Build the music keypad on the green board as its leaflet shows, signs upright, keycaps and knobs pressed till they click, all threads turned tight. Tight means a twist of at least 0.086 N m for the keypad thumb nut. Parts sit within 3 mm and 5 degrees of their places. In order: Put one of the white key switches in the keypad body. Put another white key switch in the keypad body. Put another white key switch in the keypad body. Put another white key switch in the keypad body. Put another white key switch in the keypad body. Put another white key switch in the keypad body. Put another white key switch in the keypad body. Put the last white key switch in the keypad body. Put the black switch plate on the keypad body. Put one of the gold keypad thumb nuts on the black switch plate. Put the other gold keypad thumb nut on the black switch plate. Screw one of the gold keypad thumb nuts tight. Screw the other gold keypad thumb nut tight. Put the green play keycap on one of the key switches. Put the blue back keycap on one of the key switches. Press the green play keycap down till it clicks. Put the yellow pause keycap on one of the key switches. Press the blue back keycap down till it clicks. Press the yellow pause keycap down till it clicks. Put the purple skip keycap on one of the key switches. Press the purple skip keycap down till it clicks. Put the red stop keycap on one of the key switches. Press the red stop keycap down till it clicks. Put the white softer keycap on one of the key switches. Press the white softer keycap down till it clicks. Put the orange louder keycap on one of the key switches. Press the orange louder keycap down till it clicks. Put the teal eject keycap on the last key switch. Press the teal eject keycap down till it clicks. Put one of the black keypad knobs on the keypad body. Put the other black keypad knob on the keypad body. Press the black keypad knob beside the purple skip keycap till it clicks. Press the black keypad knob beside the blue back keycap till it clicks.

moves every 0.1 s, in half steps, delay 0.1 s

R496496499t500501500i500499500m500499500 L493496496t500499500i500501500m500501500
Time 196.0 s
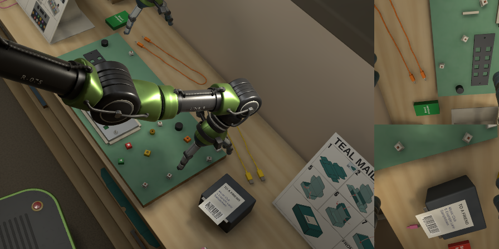C553 R538764416500600500589500546126t500425646i512574647m488574647e477678396 L493749530500600500411500455126t500575645i512426647m488426647e435663504

R506502500501506493500t500509500i500491500m500491500 L500504503506492494500t500491500i500509500m500509500
R520510502502516480500t500512500i500488500m500488500 L514518511514482486500t500488500i500512500m500512500
R531520499504536470500t500511499i500489499m500489499 L520536519524460478500t500489500i500511500m500511500
R535526492502558463500t500510499i500490499m500490499 L522548524529436475500t500489500i500511500m500511500
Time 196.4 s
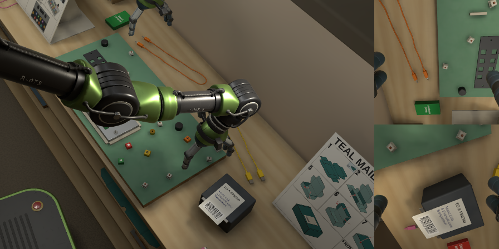C553 R542766417509600500592492538108t500437646i512562647m488562647e475680395 L496752532506600507416508446109t500564646i512438647m488438647e433666504

R531526485502578463500t500511500i500489500m500489500 L512556520529414475500t500489500i500511500m500511500
R524518481503588465500t500512500i500488500m500488500 L505554515525402474500t500489500i500511500m500511500
R515508478506592470500t500512500i500488500m500488500 L496552507519396474500t500489500i500511500m500511500
R505502477508594474500t500512500i500488500m500488500 L487548499512394476500t500489500i500511500m500511500
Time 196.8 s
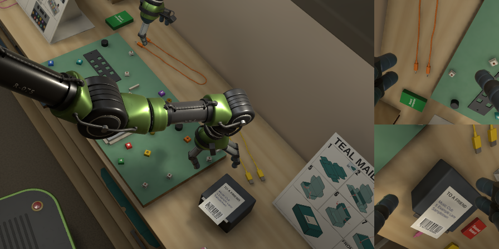C553 R547769414526596494597474498084t500449645i512550647m488550647e471685392 L498761536510596525450527418086t500552646i512449647m488449647e427674502

R495498479509598481500t500512500i500488500m500488500 L481544488504392479500t500489500i500511500m500511500
R488498480514600486500t500512500i500488500m500488500 L475540477495390479500t500489500i500511500m500511500
R478498485518600493500t500512500i500488500m500488500 L472534465485390481500t500489500i500512500m500512500
R471498489521600498500t500512500i500488500m500488500 L472530454478390482500t500488500i500512500m500512500
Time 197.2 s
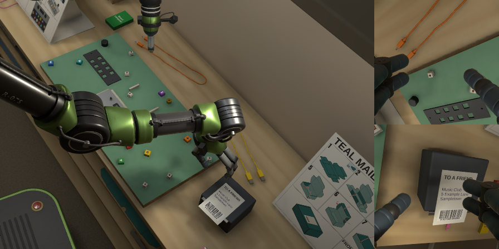C553 R547770411530594483576466445055t500463646i512536647m488536647e463693387 L496769534503595532512531406059t500539646i512462647m488462647e417686497

R463498495524600504500t500503500i500498500m500498500 L473524444470390482500i500508500m500508500
R458498501528600508500t500511497i500491498m500491498 L474520434461392482500t500492498i500506499m500506499
R454498511531600513500t500502500i500498500m500498500 L480512437460406484500t500496500i500504500m500504500
R451498520536598518500t500510498i500492499m500492499 L486504448466428487500t500493498i500506499m500506499
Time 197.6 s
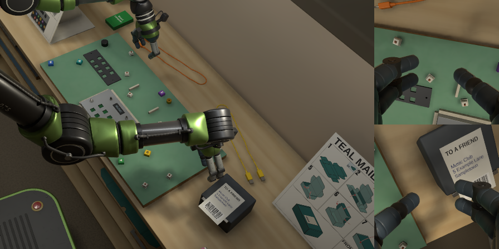C553 R541770410517597483532478408035t500474644i512526646m488526646e454698383 L491773524497599514569512429038t500527645i512472647m488472647e406695493

R455508521534586519500t500499501i500499501m500499501 L492500465477454492500t500486496i500511497m500511497
R465524519529566516500t500505499i500496499m500496499 L495500482487476496500t500497499i500503499m500503499
R478526515520542511500t500497502i500501501m500501501 L497500492t500505502i500498501m500498501
Rt500497501
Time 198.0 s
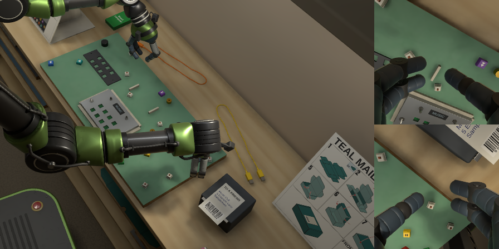C553 R534772414501600497486497401028t500478644i512523646m488523646e447702380 L490773518500600500586500449022t500519643i512480645m488480645e399699490

R494506503
hold
hold
hold
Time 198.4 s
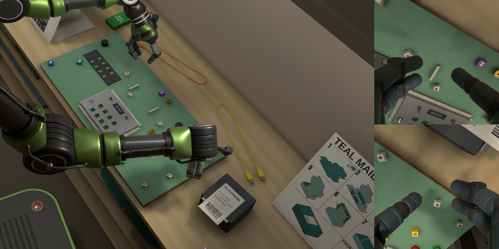C553 R533774415500600500481500402033t500474646i512524647m488524647e446703380 L490774518500600500586500450032t500526646i512476647m488476647e399699489

hold
hold
hold
R497498500 L497496500
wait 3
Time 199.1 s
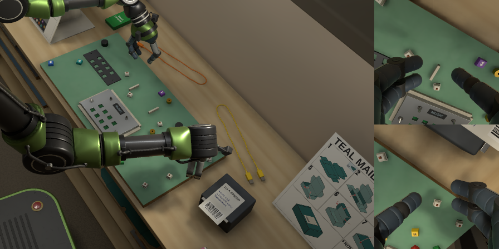C553 R533773415500600500481500402033t500474646i512524647m488524647e445703380 L490773518500600500586500450032t500526646i512476647m488476647e399700489

B501500502
B505503513
B511507530
R499498504 B516511544
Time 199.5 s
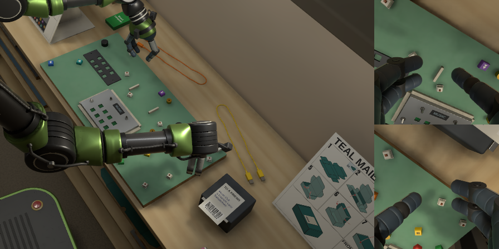C553 R534773423500600501485501401033t500474646i512524647m488524647e448703385 L487773524500600500588500453032t500526646i512476647m488476647e397699493

B518512549
B516511543
B511507528
hold
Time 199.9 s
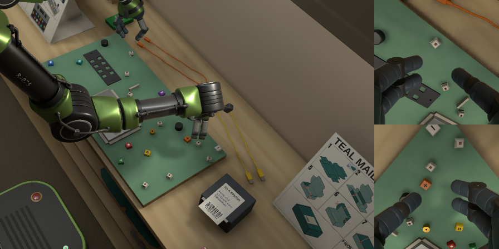C553 R535774451500600499497499400033t500474646i512524647m488524647e454703400 L477774546500600499593500464033t500526646i512476647m488476647e392699502

hold
hold
hold
hold
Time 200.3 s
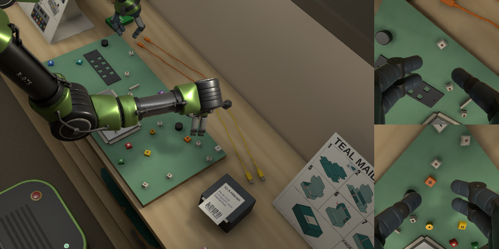C553 R534773450500600500497500400033t500474646i512524647m488524647e454703402 L475772545500600500594500465033t500526646i512476647m488476647e390700502

L502504509500500500500
hold
hold
hold
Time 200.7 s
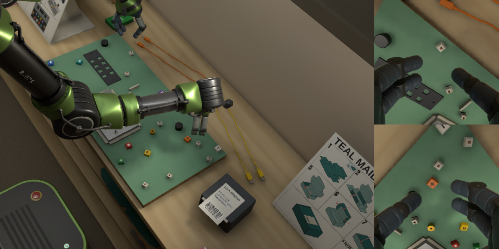C553 R535774452500600500497500400033t500474646i512524647m488524647e455703402 L476774547500600500594500465033t500526646i512476647m488476647e390699503

hold
hold
hold
hold
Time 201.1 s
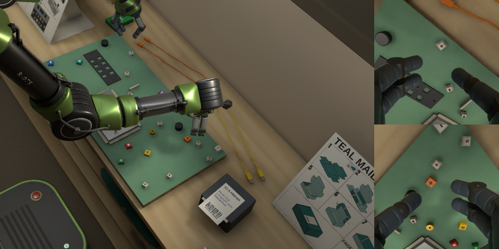C553 R535773451500600500497500400033t500474646i512524647m488524647e454703402 L476773546500600500594500465033t500526646i512476647m488476647e390700503

R498502501 L498504501
R497514500e503516500 L497514500e502514503
R496532498e503534500 L496530498e501532502
R496544498e503548500 L496544498e501548502
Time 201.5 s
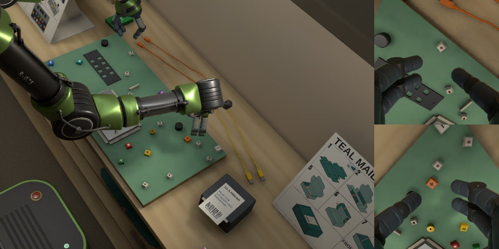C553 R535776451500600500497500400033t500474646i512524647m488524647e455705402 L476776546500600500594500465033t500526646i512476647m488476647e390702503

R499544498e504546502 L499544498e504546502
R500532500e504534502 L500532500e504532502
hold
hold
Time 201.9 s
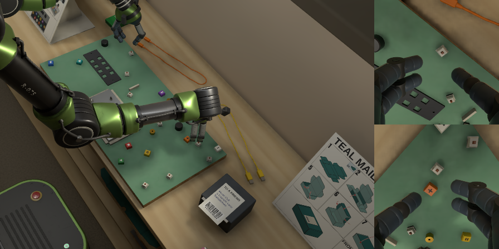C553 R535782451500600500497500400033t500474646i512524647m488524647e455712402 L476782546500600500594500465033t500526646i512476647m488476647e390708503

R496498498
R496498498
hold
hold
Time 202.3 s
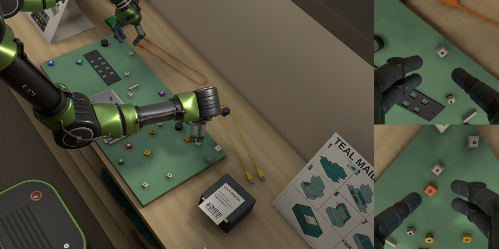C553 R535782451500600500497500400033t500474646i512524647m488524647e454712402 L476782546500600500594500465033t500526646i512476647m488476647e390709503

R500512500 L500512500
R500524500 L500526500
R503534500 L500536500
R503534500 L500536500
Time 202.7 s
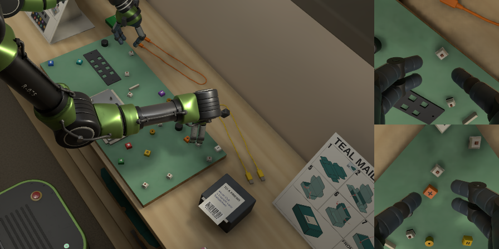C553 R535786451500600500497500400033t500474646i512524647m488524647e455711402 L476785546500600500594500465033t500526646i512476647m488476647e391708503

R502524499 L500524500
L500512500
hold
hold
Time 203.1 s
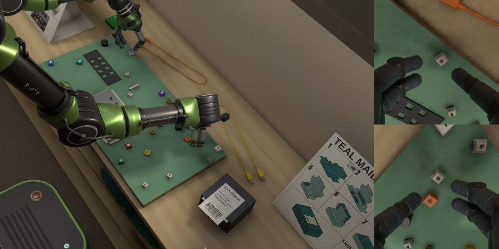C553 R536789451500600500497500400033t500474646i512524647m488524647e457711403 L476789546500600500594500465033t500526646i512476647m488476647e392707504

hold
hold
R500500500
R504502502
R508504501
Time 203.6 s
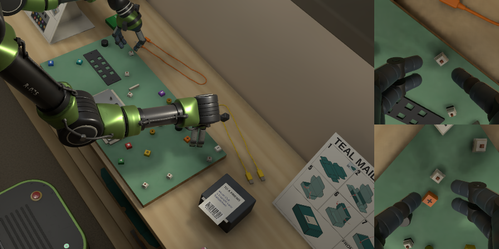C553 R535789451500600500497500400033t500474646i512524647m488524647e457711403 L476789546500600500594500465033t500526646i512476647m488476647e393707504

R510506503
R511506502500502500500
R511506502
R508506501
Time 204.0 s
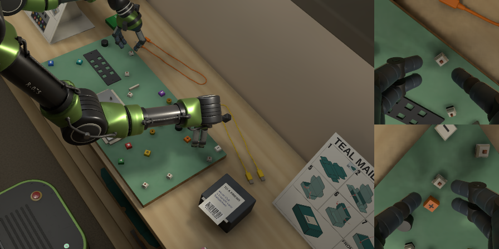C553 R537790452500600500497500400033t500474646i512524647m488524647e459710404 L477789546500600500594500465033t500526646i512476647m488476647e393707504

R504508499
R502510499
R499512498
R497512500
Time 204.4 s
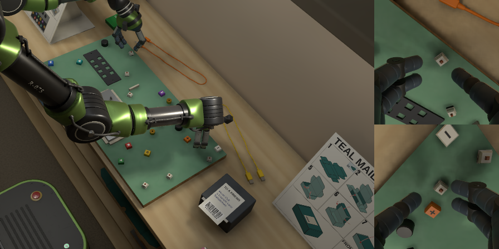C553 R539792452500600500496500400033t500474646i512524647m488524647e461708404 L477789546500600500594500465033t500526646i512476647m488476647e393707504

R497512500
R497512500
R497512500
R497512500
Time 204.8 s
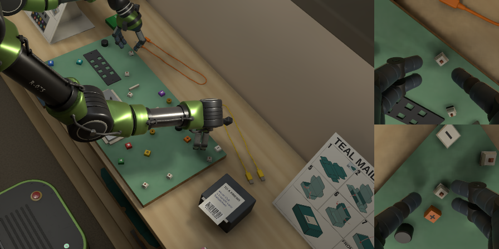C553 R539794452500600500496500400033t500474646i512524647m488524647e462708405 L476789546500600500594500465033t500526646i512476647m488476647e393707504

R499510498
R499508498
R500504500
R497504500
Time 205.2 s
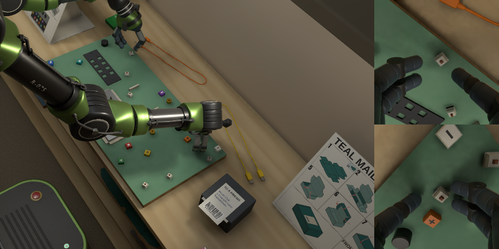C553 R539796452500600500496500400033t500474646i512524647m488524647e463707405 L476789546500600500594500465033t500526646i512476647m488476647e393707504

R497504500
hold
R497498500
hold
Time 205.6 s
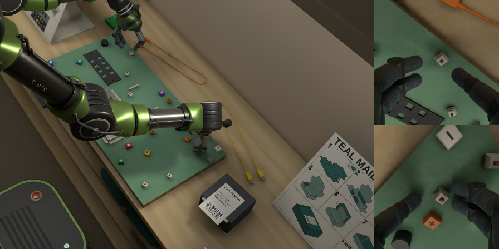C553 R539797452500600500496500400033t500474645i512524647m488524647e464707405 L476789546500600500594500465033t500526646i512476647m488476647e393707504

hold
hold
Rm500501499
Ri500501499
Rt500505500i500495500m500495500 L500500500
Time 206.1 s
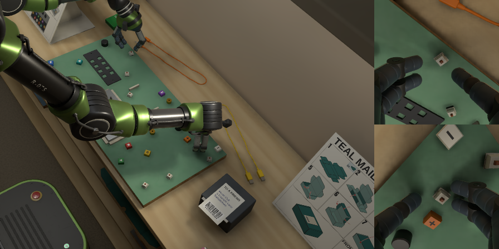C553 R539797452500600500496500400033t500474645i512524647m488524646e463707405 L476789546500600500594500465033t500526646i512476647m488476647e393707504

Rm500496500 L507506500
R498500497t500505500m500496500 L513512500
Rt500505500i500495500m500495500 L516516498
Rt500505500i500495500 L514514499
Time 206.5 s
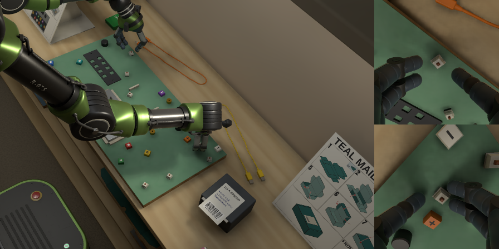C553 R539797452500600500496500400023t500480645i512519647m488520646e463707405 L478791546500600500594500465033t500526646i512476647m488476647e395705506

R497500500t500505500i500495500m500496500
Rt500505500i500495500m500495500
Rt500505500i500494500
Rt500505500i500494500m500496500 L499498498
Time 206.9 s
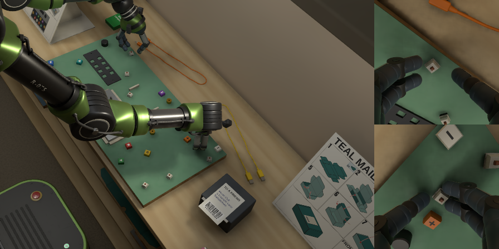C553 R539797452500600500496500400012t500485646i512513647m488514646e463707405 L480792547500600500594500465033t500526646i512476647m488476647e397704506

Rt500505500i500494500m500495500
R496498498t500500499i500499500m500495500
R496492498t500503498i500497498m500498499
R497484500t500506497i500496497m500497498
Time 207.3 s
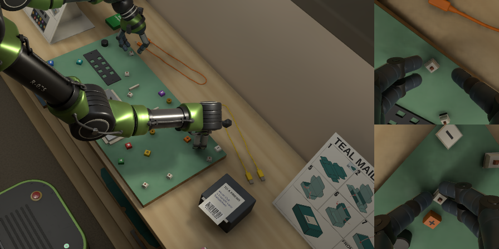C553 R539797452500600500496500400008t500486646i512511647m488512647e463707405 L480792546500600500594500465033t500526646i512476647m488476647e397704506

R499470498i500496498m500498498
R491458502
R472452506m500496499
R444452515500502500500
